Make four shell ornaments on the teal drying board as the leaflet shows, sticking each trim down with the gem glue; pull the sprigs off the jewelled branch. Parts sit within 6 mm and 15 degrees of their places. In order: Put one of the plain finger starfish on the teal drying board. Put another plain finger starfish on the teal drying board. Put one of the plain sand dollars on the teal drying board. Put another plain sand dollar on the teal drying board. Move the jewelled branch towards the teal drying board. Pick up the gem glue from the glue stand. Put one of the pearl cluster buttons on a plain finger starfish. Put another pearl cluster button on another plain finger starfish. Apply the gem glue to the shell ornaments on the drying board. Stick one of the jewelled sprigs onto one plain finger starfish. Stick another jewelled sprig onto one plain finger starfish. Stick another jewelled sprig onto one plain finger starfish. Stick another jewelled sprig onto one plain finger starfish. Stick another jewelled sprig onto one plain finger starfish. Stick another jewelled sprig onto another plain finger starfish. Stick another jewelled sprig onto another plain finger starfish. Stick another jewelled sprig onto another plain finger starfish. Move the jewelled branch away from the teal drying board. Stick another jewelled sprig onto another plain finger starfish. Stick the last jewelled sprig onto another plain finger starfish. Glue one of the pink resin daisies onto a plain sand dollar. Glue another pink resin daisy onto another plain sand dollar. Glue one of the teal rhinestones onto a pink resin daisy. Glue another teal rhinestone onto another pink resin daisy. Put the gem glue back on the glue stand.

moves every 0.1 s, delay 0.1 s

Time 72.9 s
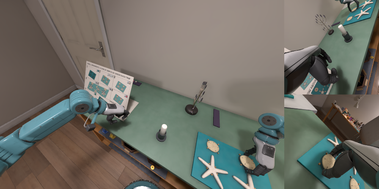C544 R627636273500600500454500411054t515511624i521581626m504581625e632560234 L471612316500600500413500451013t518473607i518433607m507457574e391582268 E500544

Rt500498500i500504500m500503500
Rt500498500i500504500
Rt500498500
hold
hold
Ri500499500m500501500
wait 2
Lt500501501i499499502m500500501
Lt500507509i499491511m499499511
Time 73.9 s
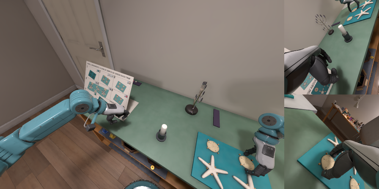C544 R627636273500600500453500411060t515509624i521585626m504584625e632560234 L471612316500600500413500451013t518473607i518433608m507457574e391582268 E500544

Lt501516516i500477517m498487534
Lt499528516i501470514m498456547
Lt500531508i504475506m499442538
Lt498523501i504487501m500450517
Lt498512498i503494499m500479502
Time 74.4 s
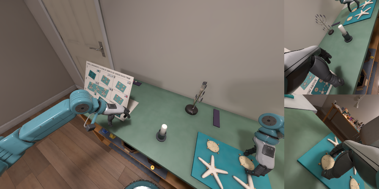C544 R627636273500600500453500411060t515509624i521585626m504584625e632560234 L471612316500600500413500451092t517507624i520397625m504403626e391582268 E500544

Li502497499m500491499
Li501497499
Lm500496500
hold
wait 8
R500492501 L500492503
